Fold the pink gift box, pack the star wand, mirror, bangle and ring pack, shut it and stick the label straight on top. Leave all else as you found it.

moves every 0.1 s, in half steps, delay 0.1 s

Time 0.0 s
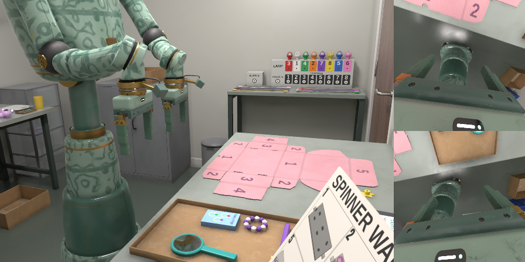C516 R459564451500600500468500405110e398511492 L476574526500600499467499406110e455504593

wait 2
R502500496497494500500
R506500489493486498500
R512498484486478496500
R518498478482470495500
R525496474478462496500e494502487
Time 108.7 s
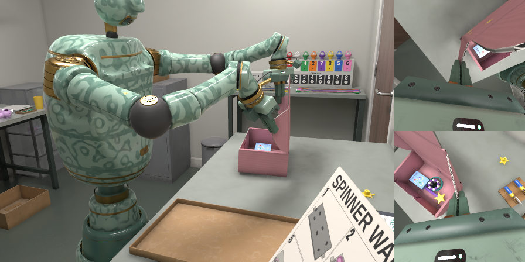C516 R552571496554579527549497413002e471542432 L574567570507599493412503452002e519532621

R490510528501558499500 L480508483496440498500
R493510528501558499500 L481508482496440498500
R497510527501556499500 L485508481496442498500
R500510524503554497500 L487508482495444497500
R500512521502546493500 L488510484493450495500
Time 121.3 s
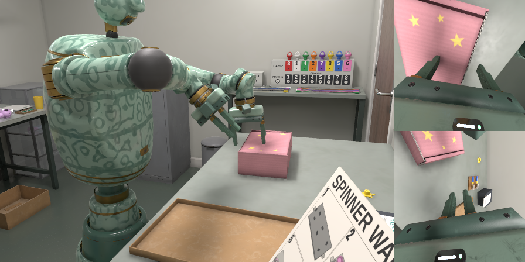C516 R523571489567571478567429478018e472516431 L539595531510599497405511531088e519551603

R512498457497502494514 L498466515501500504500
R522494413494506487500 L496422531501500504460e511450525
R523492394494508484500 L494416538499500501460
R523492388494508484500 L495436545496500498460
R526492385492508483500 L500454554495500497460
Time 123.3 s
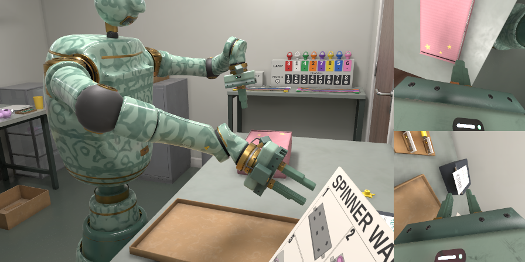C516 R554584417581542459538409481032e450532410 L538569560514598486406517529000e512537633

R500498503 L500500500
R500498503 L500500497
hold
hold
L499498501
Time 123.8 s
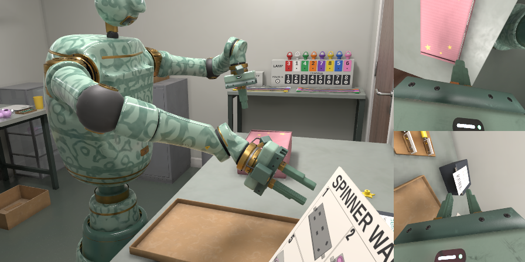C516 R555584417581543459538410481032e450532410 L539569559514598486406517529000e512537633

hold
R515512492
R539534478500496500500
R550540472
R544524477
R536510481
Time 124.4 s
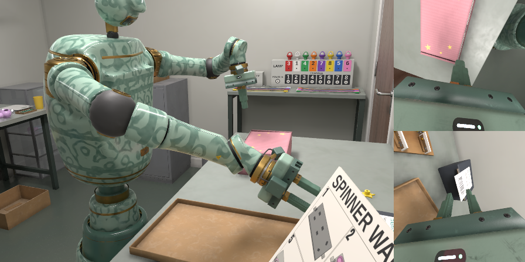C516 R563591413581543461539410482032e455535414 L539569559514598486406517529000e512537633

R533506483
R525504489
R512500495
hold
R497498500
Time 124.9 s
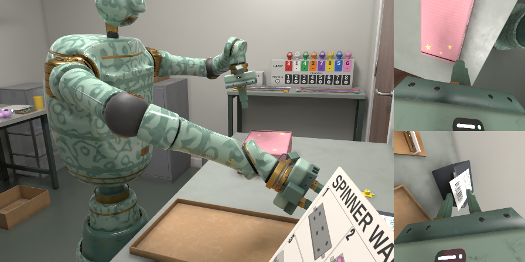C516 R570592410581543461539410482032e460537419 L539569559514598486406517529000e512537633

R497500500501500499468
hold
R500498500
R499500501500500500500
hold
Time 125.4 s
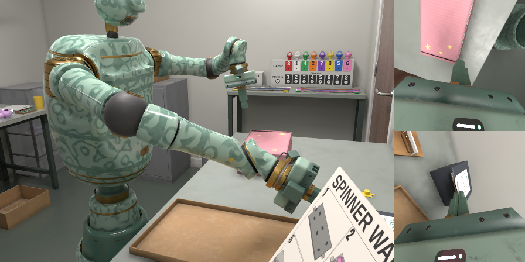C516 R570591409582541461537409482000e460537419 L538569560514598486406517529000e512537633

hold
hold
R493500504e500488497
R487490506
R480476510
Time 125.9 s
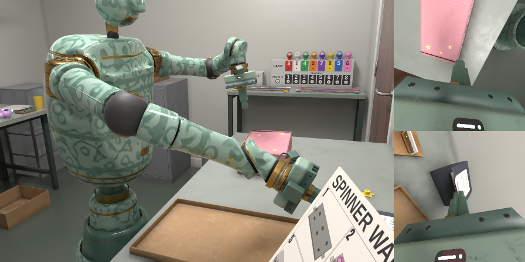C516 R570590410582542461537409482000e460536418 L539569559513598487406517529000e512537633

R471462515
R465450515 L501498501
R456446520 L511500503501502504500
R442438531 L533500513505502514500
R433434542e455462471 L551500521506502522500
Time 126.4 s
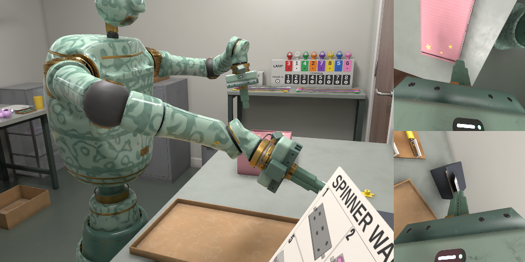C516 R560579414582542461538409482000e453530412 L541569560511599487406514530000e512537633

R446448562499498501500e477470486 L553500520506502519500
R464468586500498503500e505484503 L543500515505500514500
R483484607501498501500e534496520 L529500509
R495492617501496501500e552504534 L518498505
R498496623e561506544 L512498505501500499500
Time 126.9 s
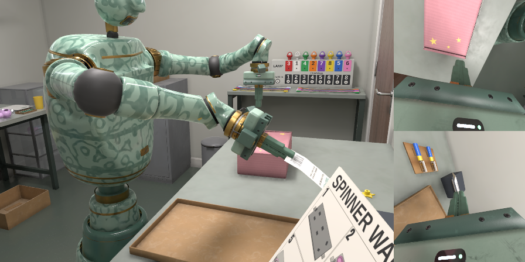C516 R549569437582543463539410482000e450524410 L552569564497600491405500531000e516535627

R498498623500496500500e567506553 L513500502
R498498623500494503500e566508559 L511500501
R499498622e564510566 L513500502
R498496623501496501500e563510576 L513498502
R495496623500496500500e558510580 L513498502
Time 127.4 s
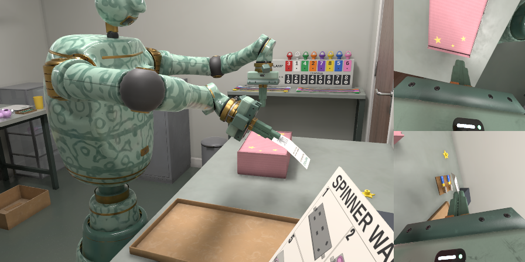C516 R549568470583545466542411483000e468526425 L556569564497600492405500531000e517535625

R496498622500496500500e555512588 L513500502
R498498620501496501500e549512593 L513500502
R498496620501496501500e540510593 L513498502
R496496622501494501500e534510598 L513498502
R496498622e527510602 L513498502
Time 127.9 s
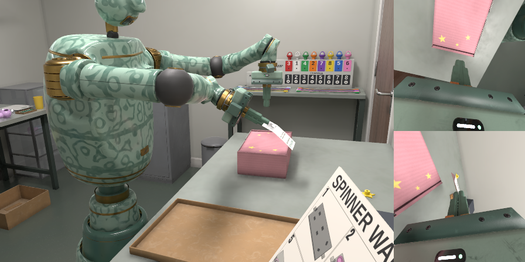C516 R548567504583546469543411484000e482529449 L560569565497600492405500531000e518535623

R496498622501496501500e520508606 L513498502
R496498622501494501500e511506608 L513498502
R495496612 L511498501
R495496569500496500500 L506500500
R497498521
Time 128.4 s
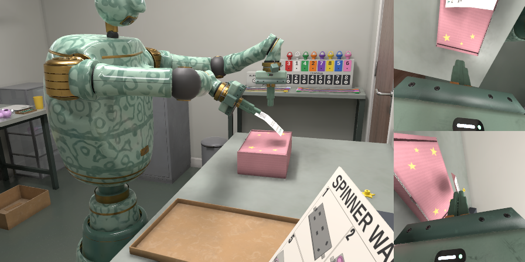C516 R547567536584547472545412485000e487531479 L564569565497600492405500531000e519535621

L499498499500500500500
R500500497
R500504500 L500502494
R503528500499502496500 L506516462499500496500
R504552499499502493500 L510530427497502494500
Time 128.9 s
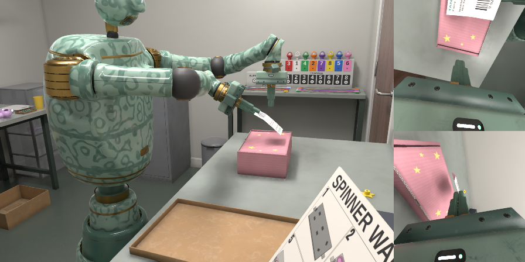C516 R548568537584546473544411486000e487532481 L564570564498600492405501531000e519535620

R503550497499500496500 L507530418499502496500
R499536499499500499500 L505524425
R491534502 L501524426
R486540505 L494530425e505524437
R484542503 L490536429
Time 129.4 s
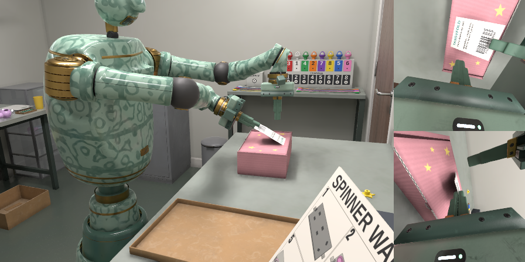C516 R547581537585544471541410486000e486538483 L566578543500600491405503532000e522540604

R484540503 L488540438
R490534504e497512508 L489542458
R494524503 L493544477
R496512501 L496544490
L499542496
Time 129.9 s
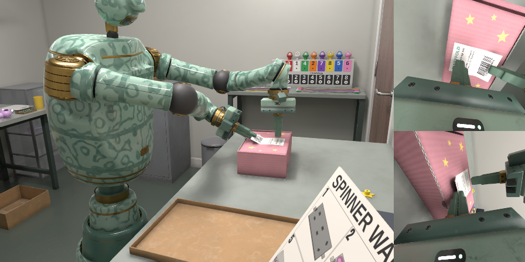C516 R545589538586543471541410486000e485543485 L563590530501600491405503532000e522547593

L500526500
hold
hold
R501500499500500500500
hold
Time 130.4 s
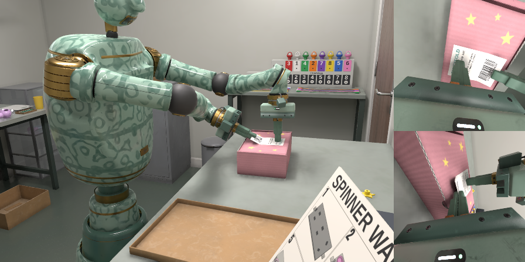C516 R545590538586543472540410486000e484543486 L563592530501600491405504532000e521550592

hold
hold
R500500500501500501510
hold
R500502500
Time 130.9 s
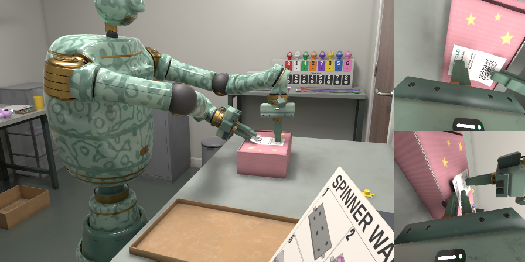C516 R545589538586542472540409486010e484543486 L563592530501600491405504532000e521550592

hold
R486502505500500503500e496512498
R448496517498500504500e489538497
R423488510501496507500e490542480 L499506501
R443478460504490510500e501514426 L491490505
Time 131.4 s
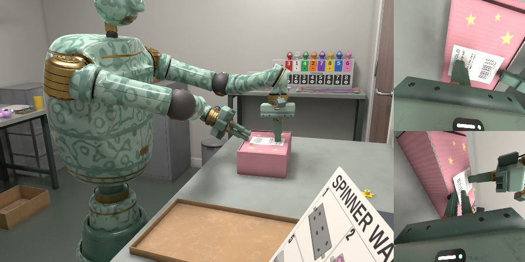C516 R537589540585544472542410486010e483547485 L563592530501600491405504532000e521550592

R466476423503486516510e506482390 L481478506
R481478423502486517500e503468395 L474480507
R491480433502486517500e496464409 L468494510
R496480439503486519500e491464412 L467504514
R499482439503488519510e485464414 L474506510
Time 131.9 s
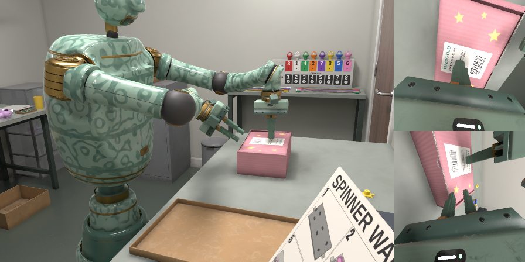C516 R530583522581557485556418490020e483544461 L557590532501600491405504532000e521549597

R503482438502488517500 L486510505
R508482437502488517500 L496514501
R509482435502488520500 L500516500
R514482429500486521510 L500514500
R525478411501484526500
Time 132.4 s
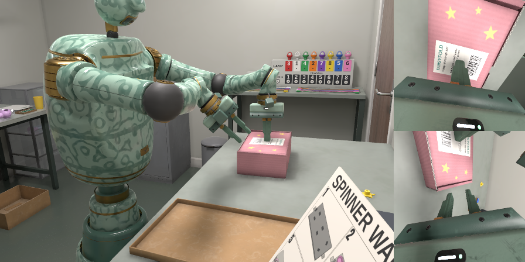C516 R533578502569573496573431498040e474533435 L555593533501600490405504532000e520551600

R529480412501486526500 L496504501
R518488451 L487488504
L473478508
R497498503 L455484516
L452502516
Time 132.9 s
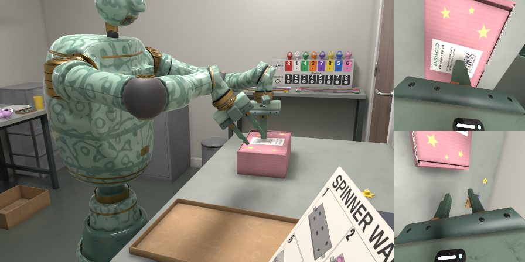C516 R537575491560580501580440502040e469530426 L550590534501600491405504532000e520550603

R499500499500498500500 L474522507
L493528501
R500500500 L500516500
hold
L500510500
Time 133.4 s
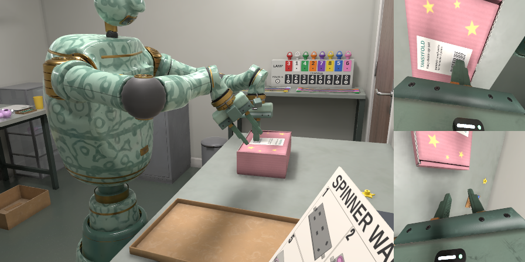C516 R536575491560580501580440503040e468530426 L545593536501600491405504532000e518552607

hold
hold
L499462517500500503540
L498416537501500504500
L500414572499500499500e497450562
L502440603498498491500
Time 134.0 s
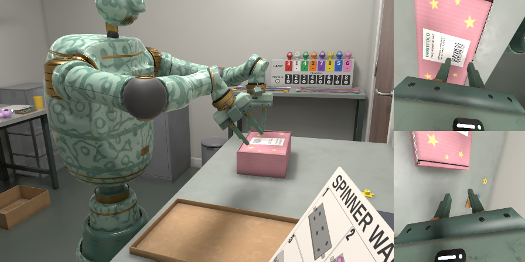C516 R537575490560580501580440503040e468530426 L546582542500600491405502532040e520546610

L505456619496498487500
L506460624496500487500
L506462626496500487500
L504464618496498487500
L503476572
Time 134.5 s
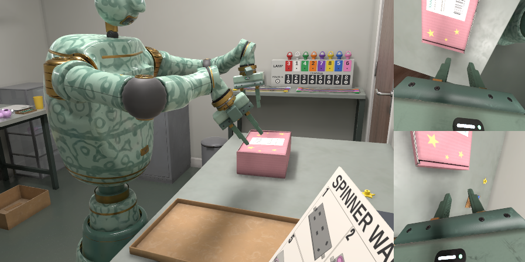C516 R537575491560580501580440503040e468530426 L547571574512598487406515530040e508539638

L501492526500500497500
hold
hold
hold
hold
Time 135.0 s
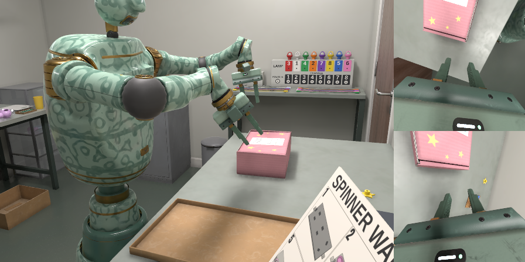C516 R537575490560580501580440503040e468530426 L548569580514598486406518530040e502537645

hold
hold
hold
hold
hold
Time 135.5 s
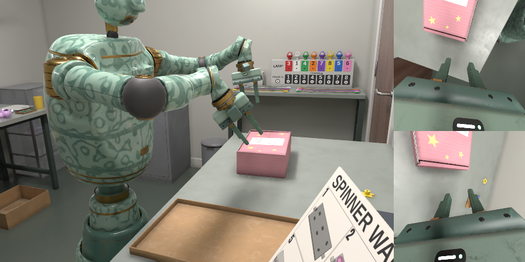C516 R537575491560580501580440503040e468530426 L548569580514598486406518530040e502537645

hold
hold
hold
hold
hold
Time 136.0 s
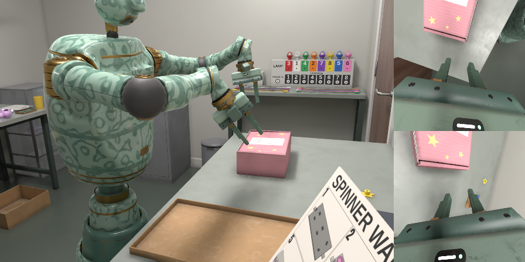C516 R537575491560580501580440503040e468530426 L548569580514598486406518530040e502537645

done
